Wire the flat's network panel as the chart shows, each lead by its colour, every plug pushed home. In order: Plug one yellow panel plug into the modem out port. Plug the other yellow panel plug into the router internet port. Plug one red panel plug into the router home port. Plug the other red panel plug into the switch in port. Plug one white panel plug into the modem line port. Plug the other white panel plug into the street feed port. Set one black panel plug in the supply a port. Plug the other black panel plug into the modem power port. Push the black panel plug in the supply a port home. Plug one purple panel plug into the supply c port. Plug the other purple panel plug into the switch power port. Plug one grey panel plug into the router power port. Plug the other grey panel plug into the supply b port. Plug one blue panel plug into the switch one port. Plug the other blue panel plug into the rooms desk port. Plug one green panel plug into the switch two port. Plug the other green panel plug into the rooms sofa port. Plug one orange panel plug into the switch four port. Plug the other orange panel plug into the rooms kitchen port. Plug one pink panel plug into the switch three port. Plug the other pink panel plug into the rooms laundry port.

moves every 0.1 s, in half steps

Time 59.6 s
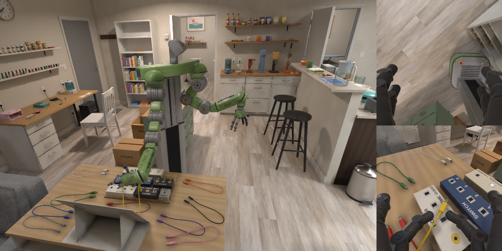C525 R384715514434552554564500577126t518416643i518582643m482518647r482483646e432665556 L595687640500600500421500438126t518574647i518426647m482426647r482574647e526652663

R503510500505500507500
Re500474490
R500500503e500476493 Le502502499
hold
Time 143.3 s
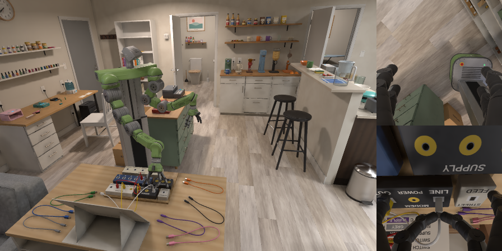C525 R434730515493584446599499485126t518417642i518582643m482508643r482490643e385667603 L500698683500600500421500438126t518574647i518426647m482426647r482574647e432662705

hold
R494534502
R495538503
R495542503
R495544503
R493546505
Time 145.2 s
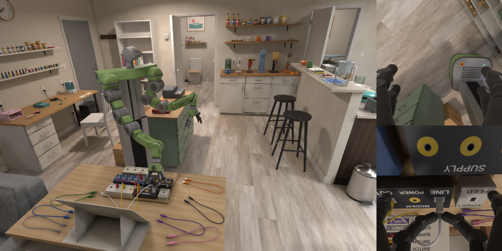C525 R433730515492585448599500485126t518418643i518582643m482513643r482487643e385668604 L501698682500600500421500438126t518574647i518426647m482426647r482574647e432662705

Rm500512500r500488500
Rm500503503r500497503
Rm500498504r500502504
Rm500495503
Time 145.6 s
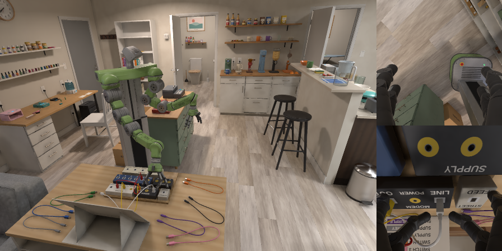C525 R433730515492585448599500485126t518416642i518582643m482522645r482478645e385668604 L501698682500600500421500438126t518574647i518426647m482426647r482574647e432662705

Rt500501500m500496502r500504502
hold
hold
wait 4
R497500500
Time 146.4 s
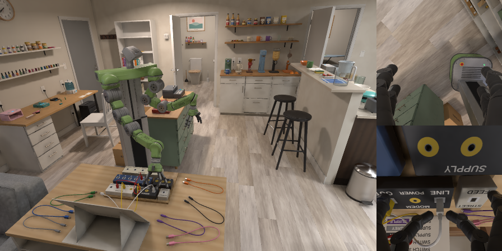C525 R433730515492585448599500485126t518417642i518582643m482518647r482482647e385668604 L501698682500600500421500438126t518574647i518426647m482426647r482574647e432662705

hold
hold
hold
R498478514
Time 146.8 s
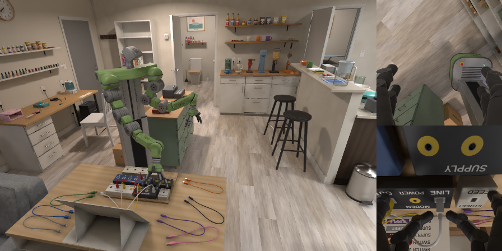C525 R433730515492585448599500485126t518417642i518582643m482518647r482482647e385668603 L501698682500600500421500438126t518574647i518426647m482426647r482574647e432662705

R501456529
R504430544
R506416550e495506528
R507406551e499500526
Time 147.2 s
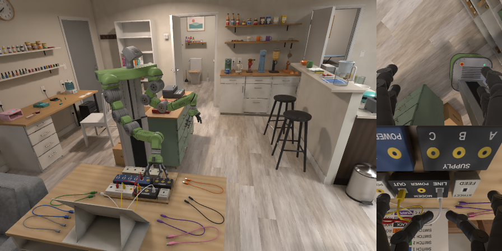C525 R434716524493585447599499486126t518417642i518582643m482518647r482482647e383670609 L501698682500600500421500438126t518574647i518426647m482426647r482574647e432662705

R505404545e503490518
R504398529e511478502
R500396510
R498402501
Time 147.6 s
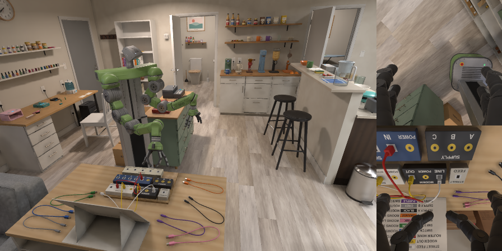C525 R435695529493585447599499486126t518417642i518582643m482518647r482482647e384667611 L501698682500600500421500438126t518574647i518426647m482426647r482574647e432662705

R497412500
R497430500
R498448501
R498472501
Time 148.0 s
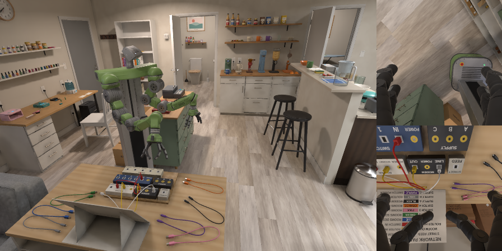C525 R435682529493585448599500486126t518417642i518582643m482518647r482482647e386660609 L501698682500600500421500438126t518574647i518426647m482426647r482574647e432662705

R497490502
hold
hold
B501500500
B506500500
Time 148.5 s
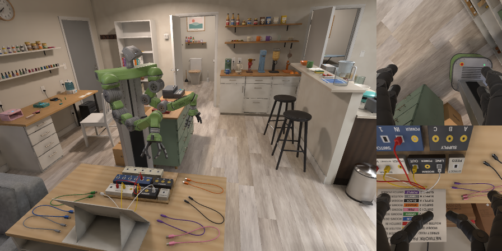C525 R435682529492585448599500485126t518417642i518582643m482518647r482482647e387660609 L501698682500600500421500438126t518574647i518426647m482426647r482574647e432662705

B515500500
B526500500
B536500500
B544499500
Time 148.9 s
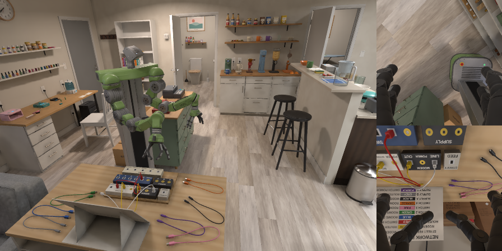C525 R440681523493585447599500485126t518417642i518582643m482518647r482482647e392660601 L506698676500600500421500438126t518574647i518426647m482426647r482574647e438662697

B550499499
B553499499
R497498500 B553499500
B550499500
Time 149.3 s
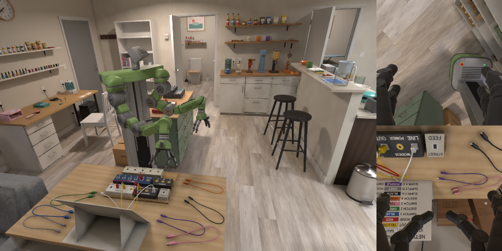C525 R453683504492585448599500485126t518417642i518582643m482518647r482482647e405660584 L519698657500600500421500438126t518574647i518426647m482426647r482574647e451662680

B545500500
B539500500
B530500500
B520499500
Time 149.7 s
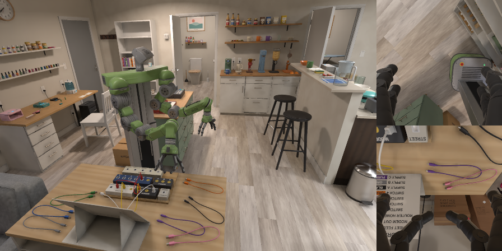C525 R464682491492585448599500485126t518417642i518582643m482518647r482482647e415660571 L530698644500600500421500438126t518574647i518426647m482426647r482574647e460662667

B509500500
hold
hold
hold
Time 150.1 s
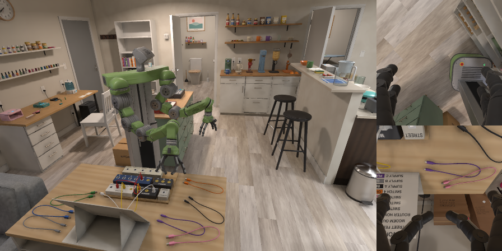C525 R464682490492585448599500485126t518417642i518582643m482518647r482482647e416660570 L530698643500600500421500438126t518574647i518426647m482426647r482574647e461662666

hold
hold
hold
hold
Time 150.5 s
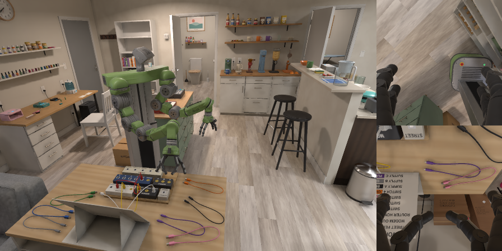C525 R465682489492585448599500485126t518417642i518582643m482518647r482482647e416660569 L531698643500600500421500438126t518574647i518426647m482426647r482574647e462662665

hold
hold
hold
R496482501498498501500
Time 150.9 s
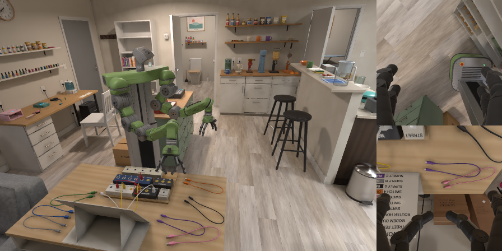C525 R464682490492585448599500485126t518417642i518582643m482518647r482482647e416660569 L530698643500600500421500438126t518574647i518426647m482426647r482574647e462662665

R490464503496494505500
R474444509491484511500
R456436517487472519500
R429430524483466524500
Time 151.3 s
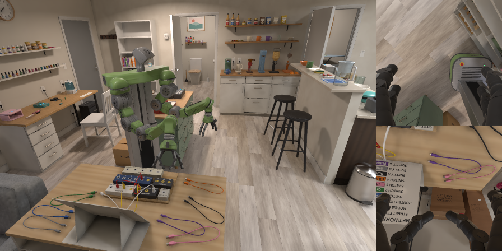C525 R460672491492581442600507496126t518417642i518582643m482518647r482482647e414660571 L531698643500600500421500438126t518574647i518426647m482426647r482574647e462662665

R404436531484464529500
R388450536485466530500
R381466536489470530500
R376480537493474527500
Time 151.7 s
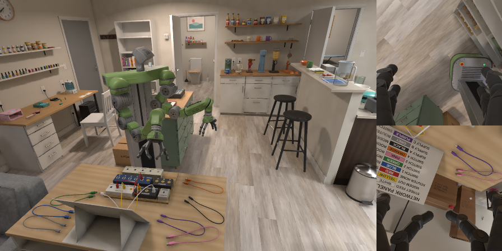C525 R439661497493573432595527519126t518417642i518582643m482518647r482482647e403668579 L531698643500600500421500438126t518574647i518426647m482426647r482574647e462662665

R376488537495476528500
R374498536499478526500e435538537
R375506535502480523500
R375514535504482522500
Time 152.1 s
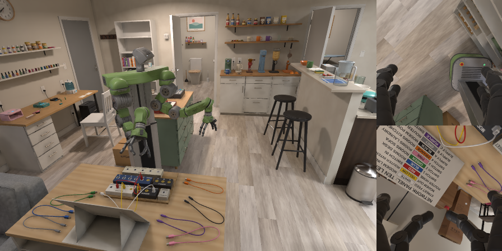C525 R414660504493570429584543533126t518417642i518582643m482518647r482482647e389676587 L531698643500600500421500438126t518574647i518426647m482426647r482574647e462662665

R377518534508484521500
R377526534511484519500
R378532533514484520500
R380538532517484517500
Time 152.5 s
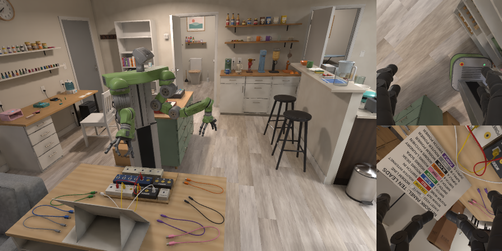C525 R389665511492573433573551546126t518417642i518582643m482518647r482482647e377680597 L530698643500600500421500438126t518574647i518426647m482426647r482574647e462662665

R383544529519484516500
R387548527522484514500
R388554526527484513500
R392560521533484511500
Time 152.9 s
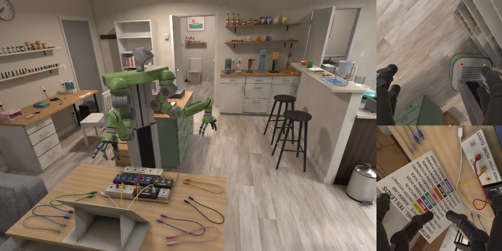C525 R366675517492582444561549563126t518417642i518582643m482518647r482482647e372681604 L531698643500600500421500438126t518574647i518426647m482426647r482574647e462662665

R394568517537484508500
R398574512543482506500
R404580510547480503500
R419580504549478499500
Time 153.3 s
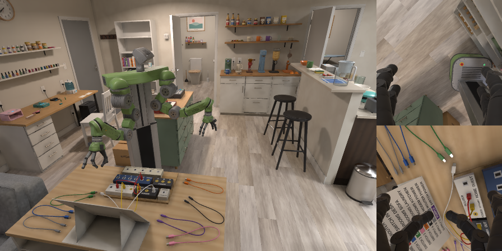C525 R345691520495595469549529582126t518417642i518582643m482518647r482482647e369677598 L531698643500600500421500438126t518574647i518426647m482426647r482574647e462662665

R434574501549478497500
R453560499542482497500
R469548498528488497500
R482540498514494500500
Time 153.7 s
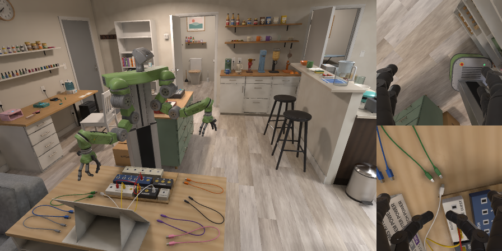C525 R335705520500600498538502593126t518417642i518582643m482518647r482482647e363671587 L530698642500600500421500438126t518574647i518426647m482426647r482574647e462662665

R488532501
R495516503
R500504503
hold
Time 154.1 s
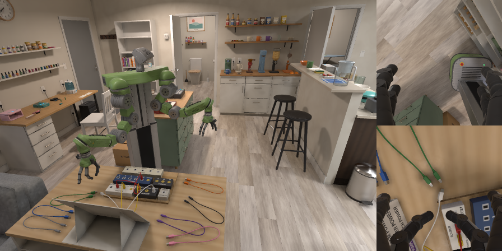C525 R333709520500600500537500593126t518417642i518582643m482518647r482482647e363674586 L530698643500600500421500438126t518574647i518426647m482426647r482574647e462662665

hold
hold
R498508501e500508500 L498508501e502514499
R500524503e500524500 L500524503e502530499
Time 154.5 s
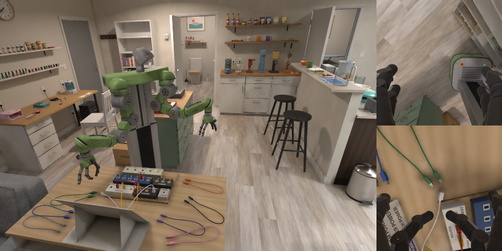C525 R333710520500600500537500593126t518417642i518582643m482518647r482482647e363674586 L530699643500600500421500439126t518574647i518426647m482426647r482574647e462663665

R500540503e500542500 L500542503e502544499
R501550502e500552500 L500554503e500552500
R500558500e500558500 L500560500e500558500
R500554500e500554500 L500554500e500554500
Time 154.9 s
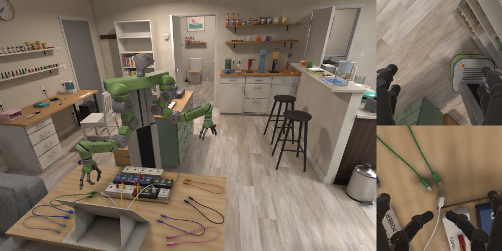C525 R334722520500600500537500593126t518417642i518582643m482518647r482482647e363684586 L530710643500600500421500438126t518574647i518426647m482426647r482574647e462673665

R500548503e500548500 L498548501e500548500
R500540503e500542500 L500540503e500542500
R500530503e499536498 L500530503e503534500
R498514501e499518498 L500514503
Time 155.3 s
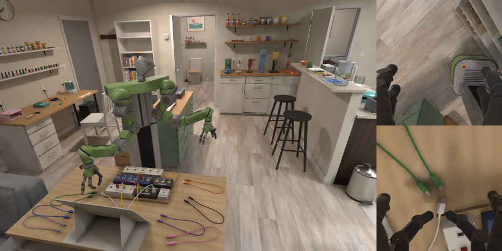C525 R334729520500600500537500593126t518417642i518582643m482518647r482482647e363693586 L530718643500600500421500438126t518574647i518426647m482426647r482574647e462682665

hold
Re500500500 Le500500500
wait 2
Rt500504502m500501500r500498500
Rt500499500
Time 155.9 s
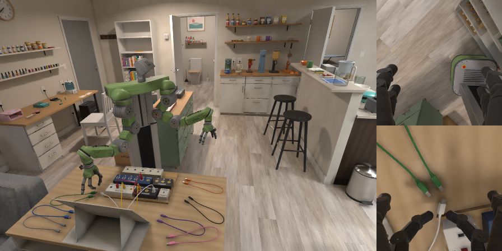C525 R334729520500600500537500593126t518419643i518582643m482519647r482481647e363694586 L530718643500600500421500438126t518574647i518426647m482426647r482574647e462683665

Rt500499500
R500498503
hold
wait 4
R510512497501496502500
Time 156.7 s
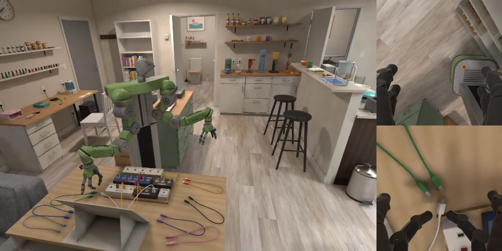C525 R334729520500600500537500593126t518417643i518582643m482519647r482480647e363694586 L530718643500600500421500438126t518574647i518426647m482426647r482574647e462683665

R521524495502494506500e511514502
R535540490504492512500e518516504
R539546489504490512500e519516506
R530548493504492509500e516514508
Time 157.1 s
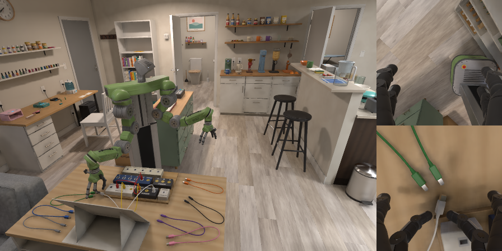C525 R340738518492600503531500595126t518417642i518582643m482519647r482480647e366697587 L530718643500600500421500438126t518574647i518426647m482426647r482574647e462683665

R513542498e507512507
R503534500
R498524501
R498510501
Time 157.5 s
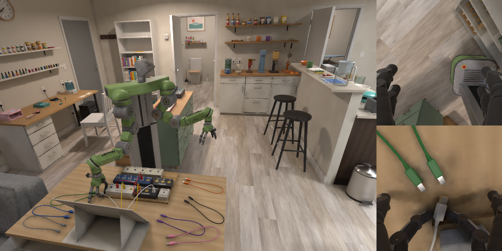C525 R341744518491600503530499595126t518417643i518582643m482519647r482480647e367699588 L530718643500600500421500438126t518574647i518426647m482426647r482574647e462683665

hold
hold
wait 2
Rm500480494r500499500
Rm500478492r500517496
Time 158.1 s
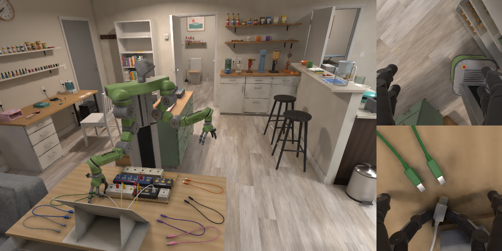C525 R341744518491600503531500595126t518417643i518582643m482515646r482480647e367700588 L530718643500600500421500438126t518574647i518426647m482426647r482574647e462683665

Rr500523492
Rm500481490
Rm500476485
hold
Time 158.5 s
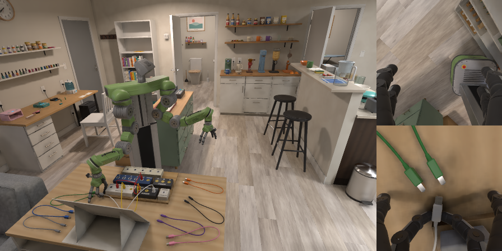C525 R341744518491600503531500595126t518417642i518582643m482507643r482482647e367700588 L530718643500600500421500438126t518574647i518426647m482426647r482574647e462683665

Rm500477486
Rm500478487r500522491
Rm500479488
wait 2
R500482500
